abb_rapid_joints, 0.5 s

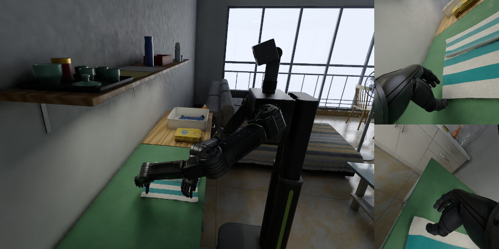R joints 35 -12 -65 76 -149 66 173, 383 237 839, 0 -3 -100, 26 97 -3, 37, tips 13 15 104, 17 64 105, 3 64 105, -11 64 102, -24 65 92. L joints 63 42 -84 58 119 -40 -63, 617 246 837, 6 -8 -99, -58 81 -10, 37, tips 13 -15 104, 18 -64 105, 3 -64 105, -10 -64 102, -23 -66 92. Torso joints 764. Base. Camera 288 1062 1500, 14 -93 -35, -99 -16 2
T_ROB_R: MoveAbsJ [35.0,-11.8,-65.5,76.4,-148.7,66.0,172.8], vmax, fine, tool0;
T_ROB_R: g_MoveTo 36.6;
T_ROB_R: Set_thumb [12.5,14.7,104.0];
T_ROB_R: Set_index [17.4,63.7,105.2];
T_ROB_R: Set_middle [3.3,64.2,105.1];
T_ROB_R: Set_ring [-10.7,64.1,102.0];
T_ROB_R: Set_little [-23.5,65.5,91.6];
T_ROB_L: MoveAbsJ [62.9,42.2,-84.0,57.9,119.5,-40.1,-62.6], vmax, fine, tool0;
T_ROB_L: g_MoveTo 36.6;
T_ROB_L: Set_thumb [12.8,-14.6,104.1];
T_ROB_L: Set_index [17.7,-63.7,105.4];
T_ROB_L: Set_middle [3.4,-63.9,105.2];
T_ROB_L: Set_ring [-10.4,-64.5,102.0];
T_ROB_L: Set_little [-22.7,-66.1,91.7];
Set_torso [764.2];
Set_base [0.0,0.0,0.0];

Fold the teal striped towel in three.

T_ROB_R: MoveAbsJ [34.4,-11.3,-66.1,74.9,-148.7,63.8,172.1], vmax, fine, tool0;
T_ROB_R: g_MoveTo 36.8;
T_ROB_R: Set_thumb [12.4,14.8,104.0];
T_ROB_R: Set_ring [-11.0,63.9,102.2];
T_ROB_L: MoveAbsJ [61.3,40.9,-83.3,56.2,119.9,-39.5,-64.3], vmax, fine, tool0;
T_ROB_L: g_MoveTo 37.0;
T_ROB_L: Set_thumb [12.5,-14.1,104.2];
T_ROB_L: Set_index [17.1,-64.4,105.1];
T_ROB_L: Set_middle [3.5,-63.8,105.2];
T_ROB_L: Set_ring [-10.4,-64.3,101.9];
T_ROB_L: Set_little [-22.6,-66.3,91.7];
Set_base [0.0,-0.1,0.0];
